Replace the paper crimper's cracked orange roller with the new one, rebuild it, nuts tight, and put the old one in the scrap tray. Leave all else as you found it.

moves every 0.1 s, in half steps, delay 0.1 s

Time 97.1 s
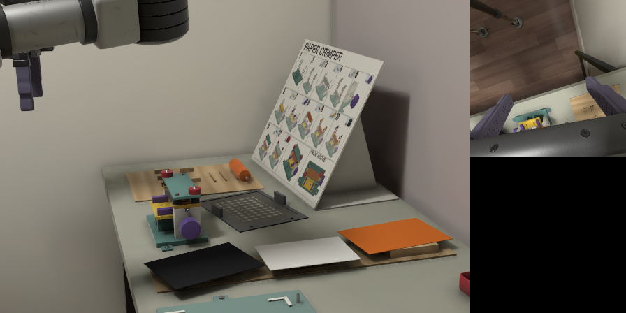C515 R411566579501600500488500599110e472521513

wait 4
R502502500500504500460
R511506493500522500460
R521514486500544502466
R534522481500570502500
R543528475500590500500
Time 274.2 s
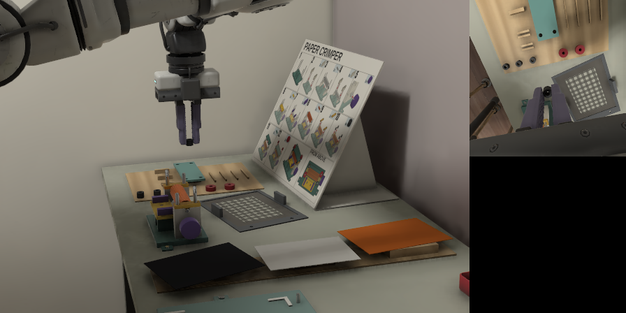C515 R477589591500600501597499523013e510509506

R513498365
R512502361
R513502363
R511504382
R507508407
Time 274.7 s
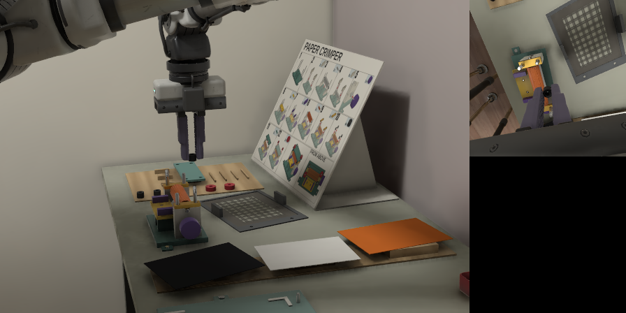C515 R480588556500600500597500523013e511504472

R506520441
R503526470
R501520489
hold
R500502500
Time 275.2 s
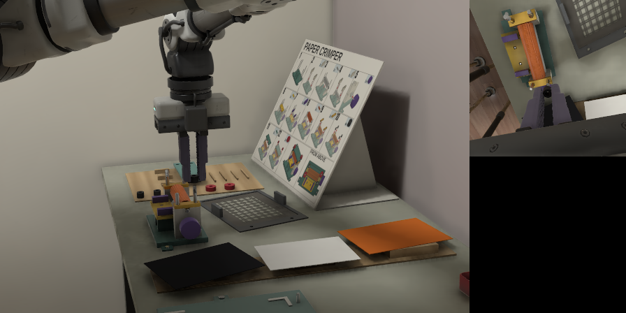C515 R481592545500600500597500523013e510505464

hold
hold
R500502500
R500504500
R500508500
R500510502
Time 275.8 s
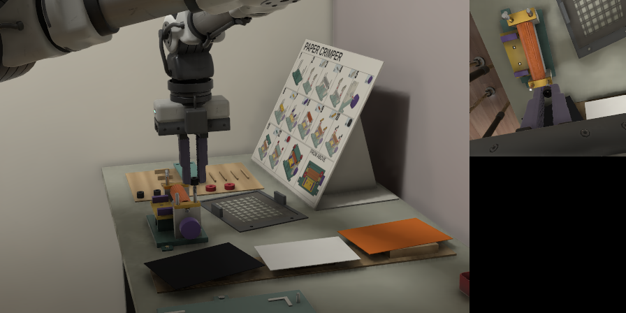C515 R481593545500600500597500523013e510506465

R500510502
R500508500
R500510500
R500510500
R500510500
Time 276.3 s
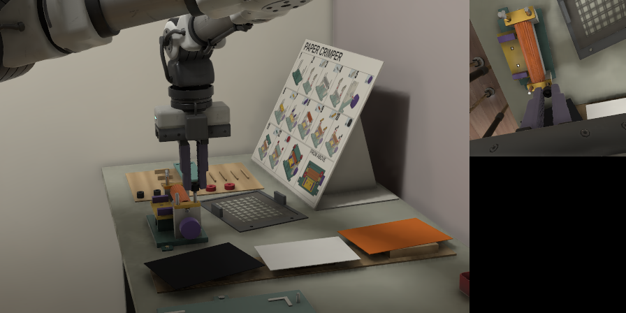C515 R481596545500600500597500523013e511507465

R500510500
R500510500
R500510500
R500510500
R500510500
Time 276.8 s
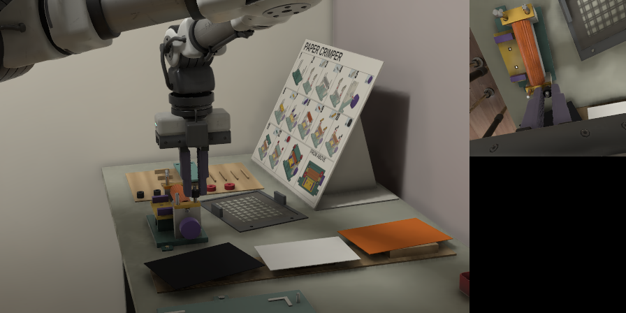C515 R481598545500600500597500523013e511509466

R500510500
R500510500
hold
R500502500
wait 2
R500502500502500500510
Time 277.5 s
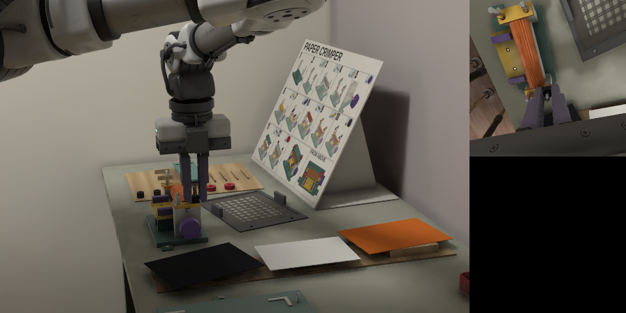C515 R481600545500600500597500523013e512510466

R500502500502500500505
hold
hold
hold
hold
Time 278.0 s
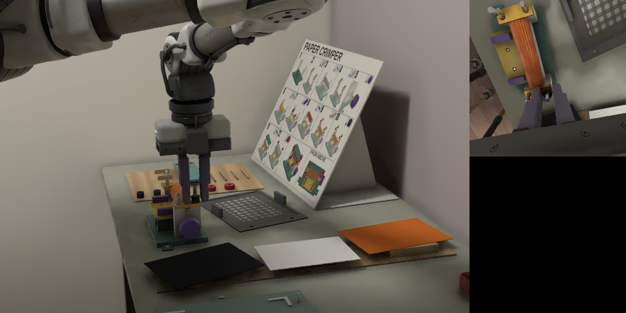C515 R481600545500600501597500523018e511510466

R500490500
R500476500
R499462502
R498454507
R494460524498500500505
R490476550
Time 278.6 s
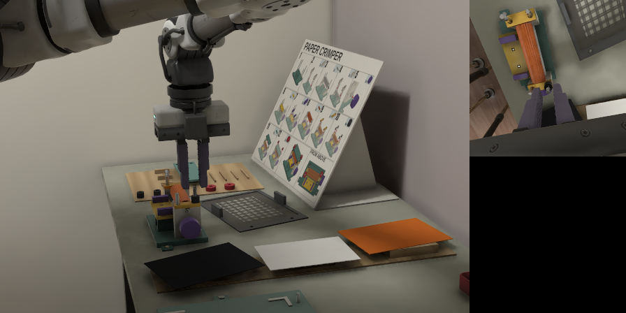C515 R481592546500600501597500523018e511505466

R483492579
R477498603
R472500617
R471500621
R471500621
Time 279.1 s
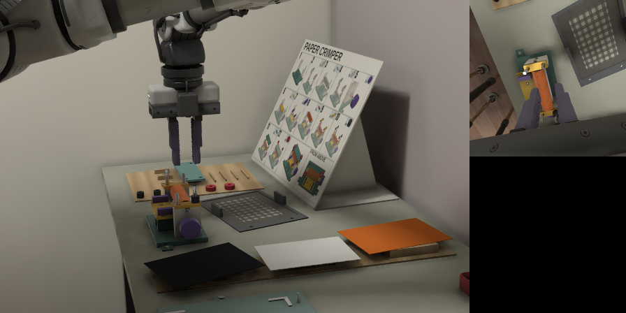C515 R475590570500600499597500523023e512508495

R471502621
R473512612
R477528597
R485548572
R491570548
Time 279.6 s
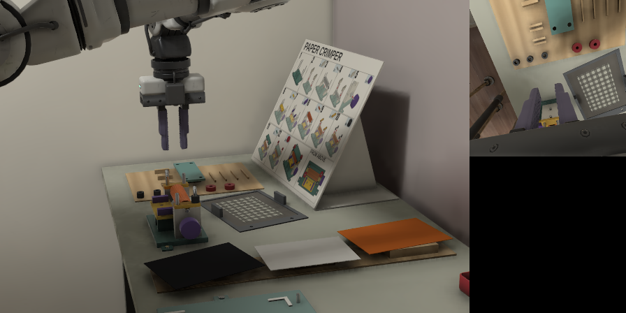C515 R469593597500600499597500523023e507512518

R496572526
R499556511
R500532502
R500516498
R500506500
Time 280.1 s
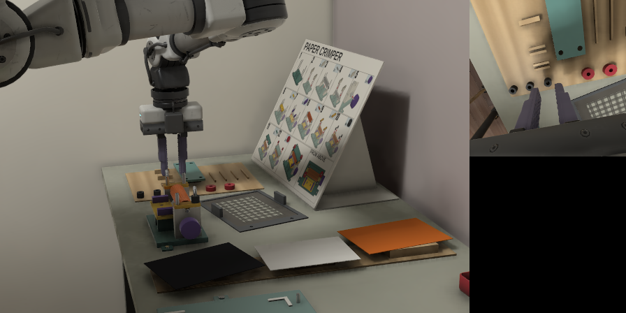C515 R468608603500600500597500523023e504521525

R502502500
hold
hold
hold
R500516500
R500532500
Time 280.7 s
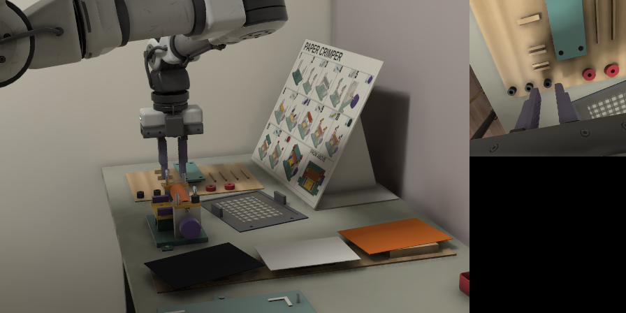C515 R468608603500600500597500523023e504522525

R498538500
R500532500
R500520500
hold
hold
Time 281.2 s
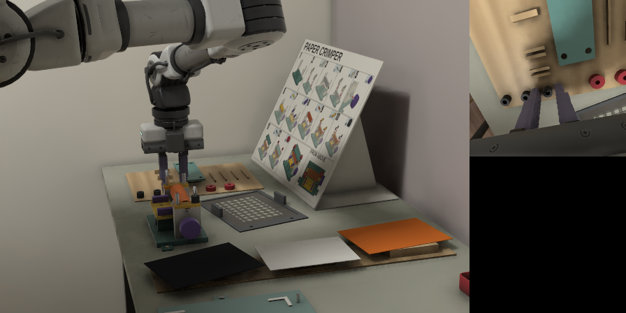C515 R468616603500600500597500523023e504526526

R500500500500502500487
hold
hold
hold
hold
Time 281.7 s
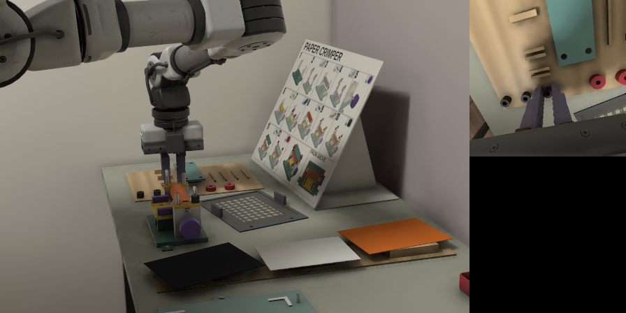C515 R468616603500600500597500523013e504526526

hold
R500500500500500500497
R500500500500500500497
R500500500500500500497
R500500500500500500497
R500500500500500500497
R500500500500500500506
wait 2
R500482500
R500462498
R501428498
R500406494
R503402479
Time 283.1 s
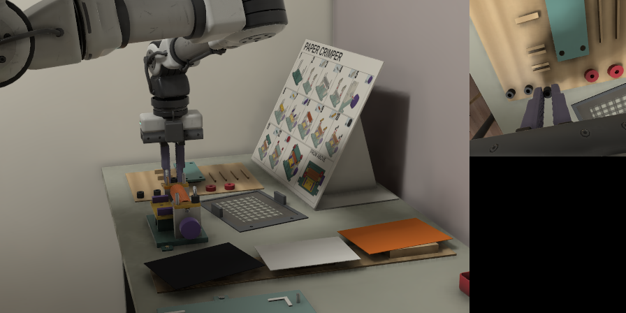C515 R468605603500600500597500522013e505518524

R506414457
R508440428
R510464402
R512484385
R514494377
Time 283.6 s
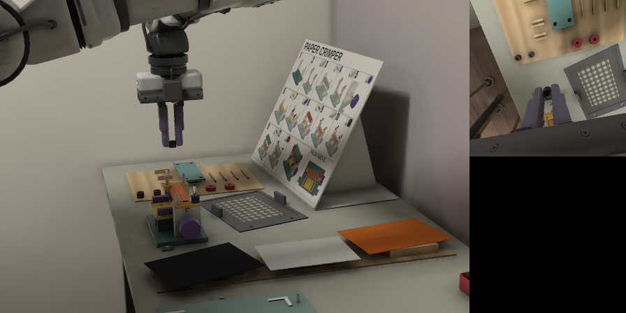C515 R470589586500600501597499522013e510507505

R513500373
R513502373
R514502377500498500500
R513504387
R509510415
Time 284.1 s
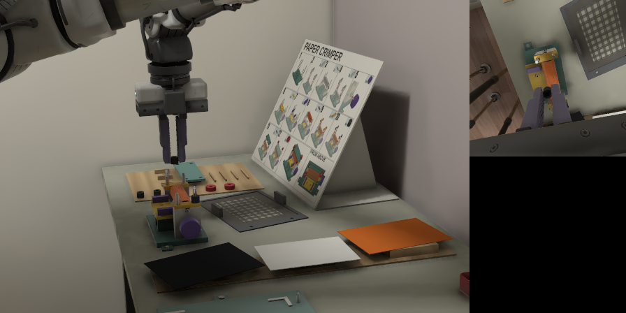C515 R473588554500600501597500523013e511503473

R507520445
R503530472
R499536490
R500524500
hold
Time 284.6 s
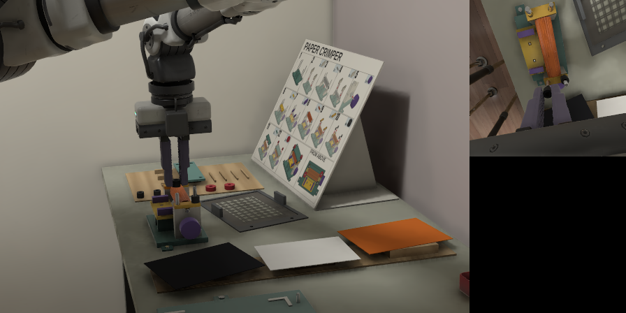C515 R474595543500600500597500523013e511505466

hold
R500500500
hold
R500502500
R500504500
R500506500
R500508500
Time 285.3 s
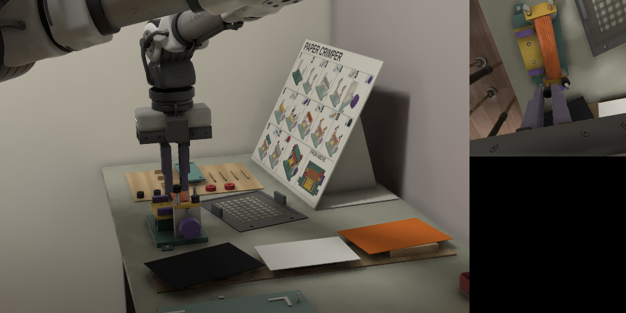C515 R474596543500600500597500523013e511506467

R500510502
R500510500
R500510500
R500510500
R500510500
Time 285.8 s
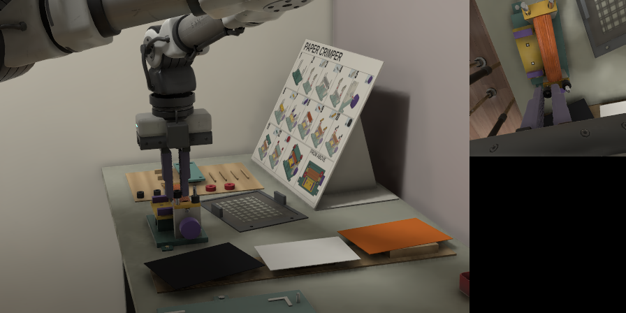C515 R474598543500600500597500523013e511507467

R500508500
R500508500
R500508500
R500506500
hold
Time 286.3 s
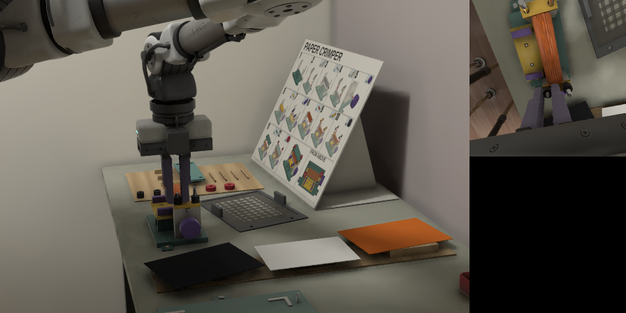C515 R474600543500600500597500523013e512509468

hold
R500502500500500500510
R500502500500500500505
hold
hold
R500492500
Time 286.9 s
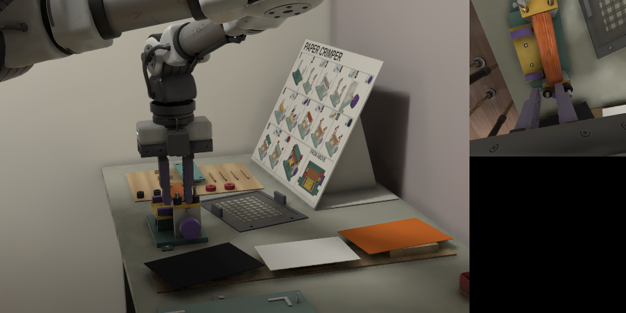C515 R474600543500600500597500523018e512509468

R500476500
R499460502
R498452507
R494460524498500500505
R489478548
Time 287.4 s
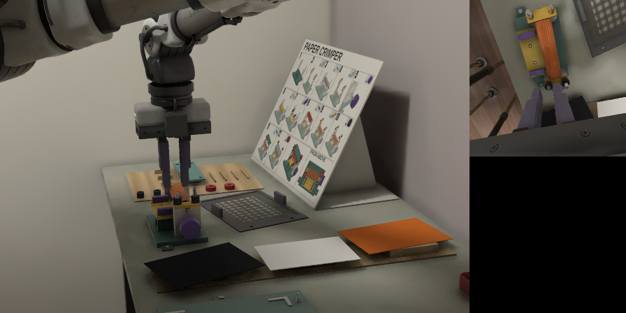C515 R473591545500600500597500523018e511504468

R482492577
R474498600
R469498615
R469500621
R469500621
